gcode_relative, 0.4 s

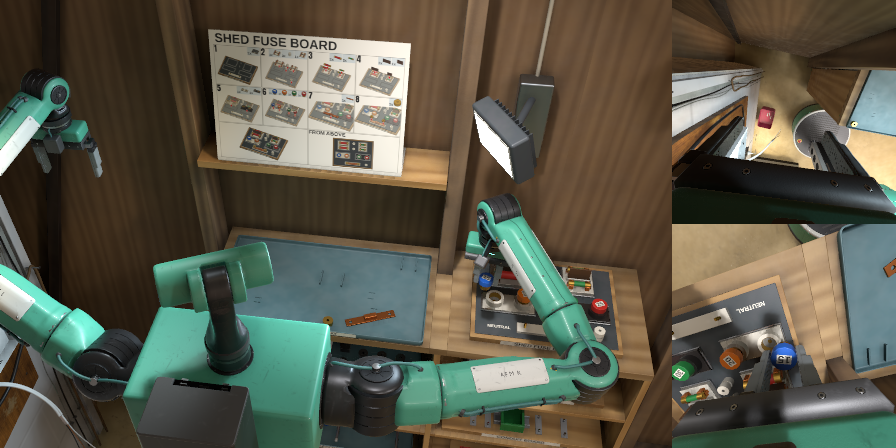R 508 -463 106, 0 1 -100, 14 99 1, 33. L 499 476 342, 0 0 -100, 0 -100 0, 110. Base. Camera -673 -312 1387, 71 12 -69, 15 -99 -2

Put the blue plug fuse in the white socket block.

T1 G91 G1 X1.2 Y-23.1 Z-18.0 A0.2 B0.1 C5.4 S0.0
